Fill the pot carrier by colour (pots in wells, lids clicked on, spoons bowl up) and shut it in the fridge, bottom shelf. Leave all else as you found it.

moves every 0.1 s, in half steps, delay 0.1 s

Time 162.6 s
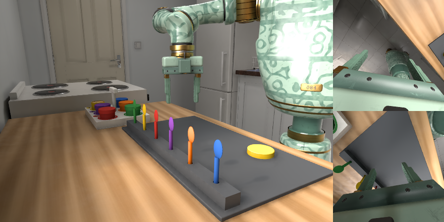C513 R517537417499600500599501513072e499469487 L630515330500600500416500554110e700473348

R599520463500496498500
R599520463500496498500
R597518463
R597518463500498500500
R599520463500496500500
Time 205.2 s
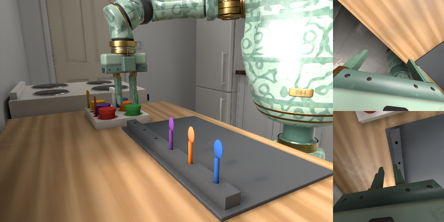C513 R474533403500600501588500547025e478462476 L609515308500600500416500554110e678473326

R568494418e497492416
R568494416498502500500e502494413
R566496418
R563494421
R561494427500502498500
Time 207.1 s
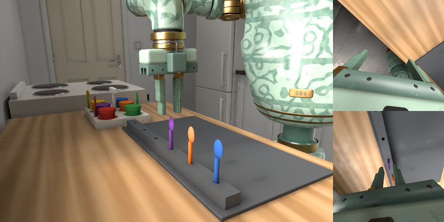C513 R501531371500600501589500545025e482461439 L609515308500600500416500554110e678473326

R500520498
R501534496
R501544496498500502500
R500540498
R500530500
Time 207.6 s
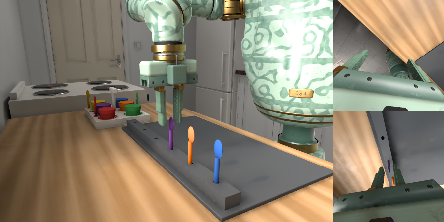C513 R501538370500600500589500545025e482465438 L609515308500600500416500554110e678473326

R500520502
R502514502
hold
hold
R500498500500500500482
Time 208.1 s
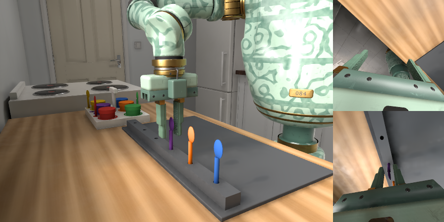C513 R501544370500600500589500545025e483468438 L609515308500600500416500554110e678473326

hold
hold
hold
hold
R500500500500500500497
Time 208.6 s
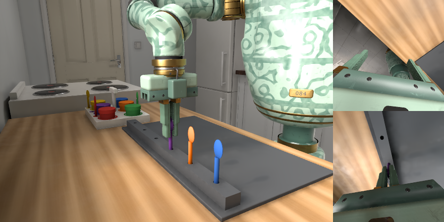C513 R501544370500600500589500545007e483468438 L609515308500600500416500554110e678473326

hold
hold
R500484500
R500468502
R499454504
R497450508
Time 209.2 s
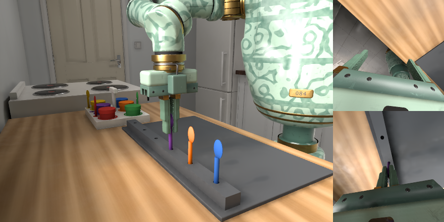C513 R501540370500600500589500545006e482465438 L609515308500600500416500554110e678473326

R482460525500498500500
R464474549
R448482571
R440480585500498500500
R437480589
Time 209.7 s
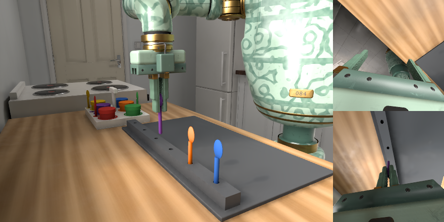C513 R494531379500600500589500545006e479462450 L609515308500600500416500554110e678473326

R437480589
R435480587502498500500
R435480587
R435480589500498500500
R437480589500498500500
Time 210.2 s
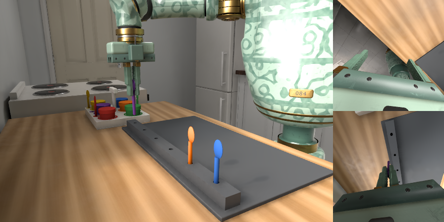C513 R474526405500600500588500547006e479460480 L609515308500600500416500554110e678473326

R437480589
R435480587502498500500
R435480587
R435480589500498502500
R437482589
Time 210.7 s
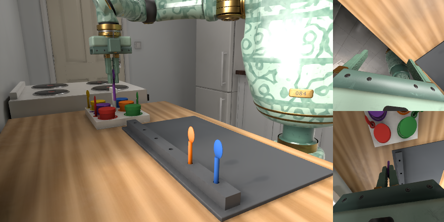C513 R457520429500600500587500549006e485460498 L609515308500600500416500554110e678473326

R437480587
R437480587502498500500
R437482587
R437488587500498500500
R440496581
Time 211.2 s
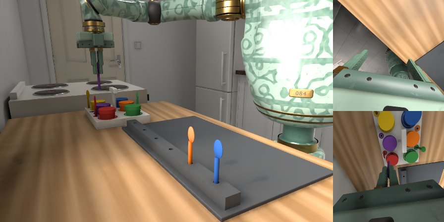C513 R439515452500600500586500550006e489460506 L609515308500600500416500554110e678473326

R451526567
R464558545502500502500
R482582523
R495590507
R500574500
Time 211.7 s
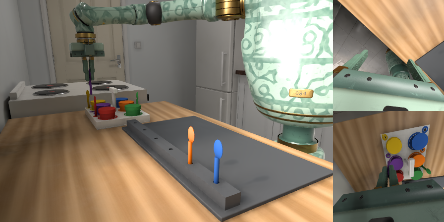C513 R429528465501600500586499551006e488461505 L609515308500600500416500554110e678473326

R500546498
R500522498
hold
R502500500
hold
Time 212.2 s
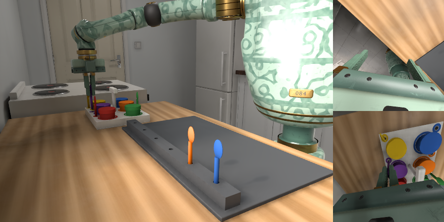C513 R429537465500600500586500551006e488461504 L609515308500600500416500554110e678473326

hold
R500506500
R500510500
R500512502
R500510502
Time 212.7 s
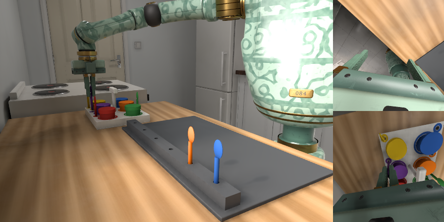C513 R429539465500600500586500551006e487461503 L609515308500600500416500554110e678473326

R502508500
R502506500
R500504500
hold
hold
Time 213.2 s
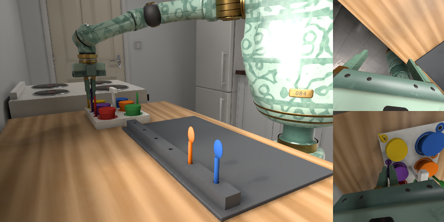C513 R429541465500600500586500551006e487462503 L609515308500600500416500554110e678473326

hold
R502508500
R500516500
R500520500
R500518500500500502510
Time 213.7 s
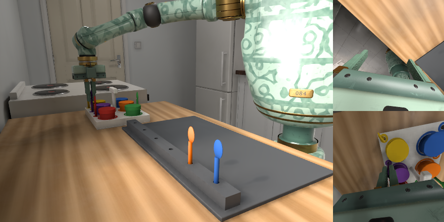C513 R429543465500600500586500551006e487462502 L609515308500600500416500554110e678473326

R502512502
hold
hold
R500496500
R500484500
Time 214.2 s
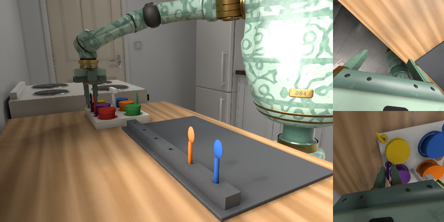C513 R429545465500600500586500551016e487462502 L609515308500600500416500554110e678473326

R502466498
R510440487500500498500
R521424473500500498509
R537436449
R552458427
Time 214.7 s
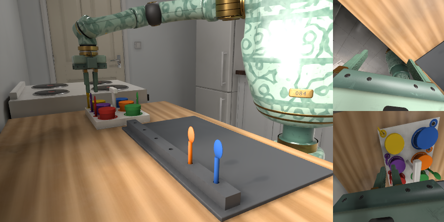C513 R434531459500600500586500551025e488460505 L609515308500600500416500554110e678473326

R560482415
R563496409500502498500
R566502407
R566502407
R568502408500502500500
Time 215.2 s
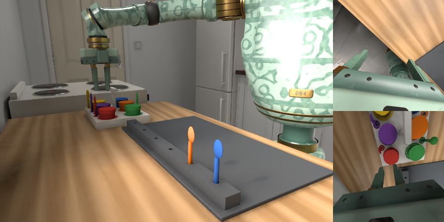C513 R451529435500600500587500550025e485461499 L609515308500600500416500554110e678473326

R566502407
R565502409e477502442
R565504409498502498500
R565502409
R565502411
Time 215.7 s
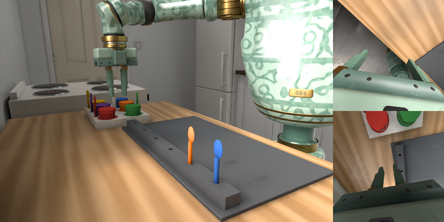C513 R467530413500600500588500548025e480462486 L609515308500600500416500554110e678473326

R565502409500502500500
R565502409
R565502411e496498410
R563500411
R563500411498502498500
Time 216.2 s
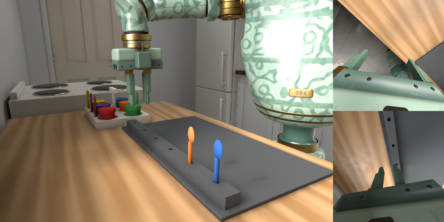C513 R486530387499600500588500547025e478463458 L609515308500600500416500554110e678473326

R565502409
R565502409500502500500
R565502409
R563502413
R558502420498502500500
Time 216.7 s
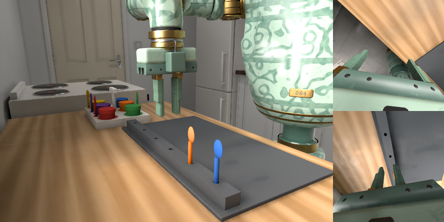C513 R504531362500600501589500546025e485465432 L609515308500600500416500554110e678473326

R544500442
R528500464
R511500484
hold
hold
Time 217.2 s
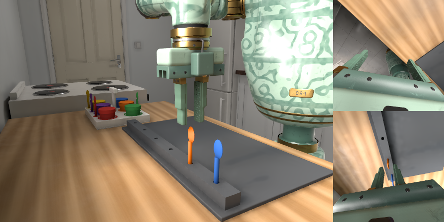C513 R510532353500600500589500545025e490465422 L609515308500600500416500554110e678473326

hold
R500508500
R500520498
R499534496
R498544498
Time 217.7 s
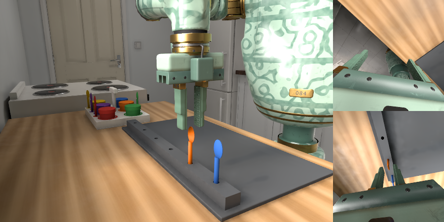C513 R510534353500600500589500545025e490466422 L609515308500600500416500554110e678473326

R500540500
R500530500
R500520500
R500514502
hold
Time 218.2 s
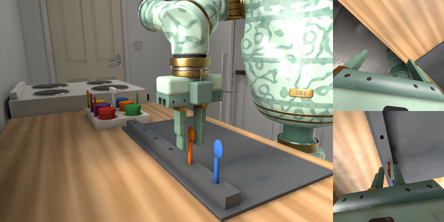C513 R510544352500600500589500545025e492472421 L609515308500600500416500554110e678473326

hold
R500498500500500500482
hold
hold
hold
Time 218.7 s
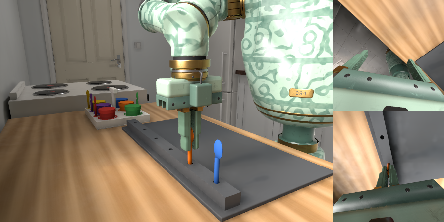C513 R510544352500600500589500545007e492473421 L609515308500600500416500554110e678473326

hold
R500500500500500500497
hold
hold
R500484502
R500468502
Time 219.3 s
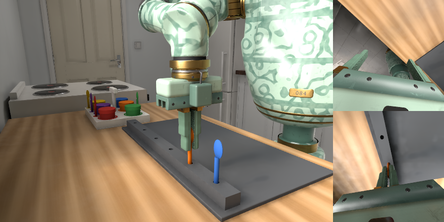C513 R510543352500600500589500545006e492472421 L609515308500600500416500554110e678473326

R502454502
R499450508
R492460527
R483476552
R473484579
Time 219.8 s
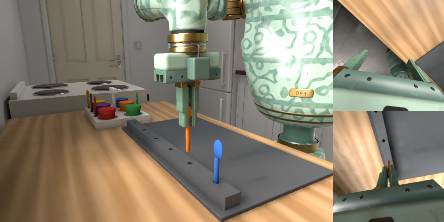C513 R509533356500600500589500545006e489467424 L609515308500600500416500554110e678473326

R466484596500502500500
R465482602
R467484602
R467484602
R465484602
